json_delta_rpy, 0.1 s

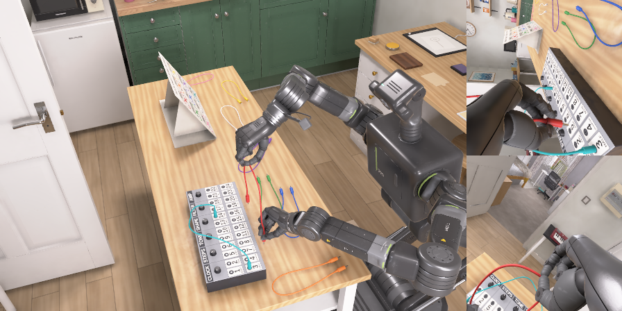R 603 25 407, 26 4 -97, 95 17 26, 0, tips 17 40 107, 19 51 108, 7 45 63, -11 43 56, -22 42 51. L 579 73 163, 62 -17 -77, 16 98 -10, 0, tips 14 -39 124, 26 -57 127, 6 -49 124, -10 -43 56, -22 -42 51. Base. Camera 887 928 1213, -20 -75 -63, -95 31 -6

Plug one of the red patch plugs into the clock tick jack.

{"right": {"position": {"x": 22.9, "y": -0.2, "z": 0.0}, "rotation": {"roll": 0.1, "pitch": -1.2, "yaw": 0.0}, "grip": 0.01}, "left": {"position": {"x": 21.7, "y": -1.8, "z": -0.2}, "rotation": {"roll": -1.4, "pitch": 0.5, "yaw": 0.4}}}
